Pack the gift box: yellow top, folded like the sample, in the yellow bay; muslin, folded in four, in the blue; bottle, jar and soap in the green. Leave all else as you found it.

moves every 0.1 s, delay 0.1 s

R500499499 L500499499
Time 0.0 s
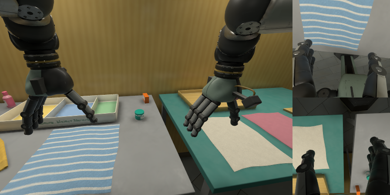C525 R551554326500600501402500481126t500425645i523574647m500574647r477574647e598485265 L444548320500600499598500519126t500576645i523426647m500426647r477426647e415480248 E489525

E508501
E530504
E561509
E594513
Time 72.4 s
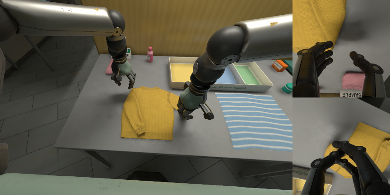C552 R541610317500600499408500461000t500499641i523490641m500510650r477488640e605510297 L472617366500600501400500506040t500529645i523472647m500472646r477472647e419520319 E503552

R483503495500487501500
R484503495500488501500
R484503495500488500500
R484503496501488500500
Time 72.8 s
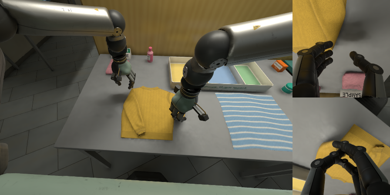C552 R533611315499600499417499444000t500499641i523490641m500510650r477488640e599510301 L472617366500600501400500506040t500529645i523472647m500472646r477472647e419520318 E503552

R485503496501489500500
R485504495500489500500
R485505495500489501500e484500507
R486507495500490501500
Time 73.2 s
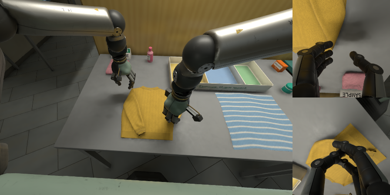C552 R527613314500600500428499431000t500499640i523490641m500510650r477488640e593510304 L472617366500600501400500506040t500529645i523472647m500472646r477472647e419520318 E503552

R487508495500490500500
R487509495500490500500
R487509496500491500500
R488509495500492500500
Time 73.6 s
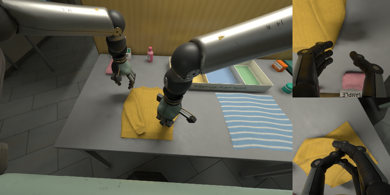C552 R521617312500600499439499421000t500499640i523490641m500510650r477488640e586512308 L472617366500600501400500506040t500529645i523472647m500472646r477472647e419520318 E503552

R489508495501492500500
R489507496501492501500
R490508496500493501500
R491509496500493500500
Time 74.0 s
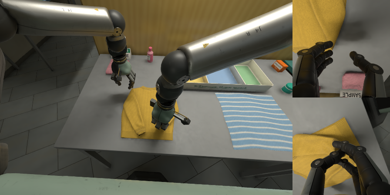C552 R516621311499600500449500414000t500499640i523490641m500510650r477488640e581514310 L472617366500600501400500506040t500529645i523472647m500472646r477472647e419520318 E503552

R492509496500493500500
R492509496500494500500
R493510496500495500500
R495511497500496500500
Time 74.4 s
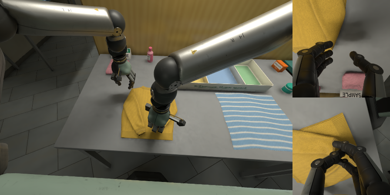C552 R512625309500600500458499409000t500500640i523490641m500511650r477488640e576517313 L472617366500600501400500506040t500529645i523472647m500472646r477472647e419520318 E503552

R497513498500497500500
R499509498
hold
hold
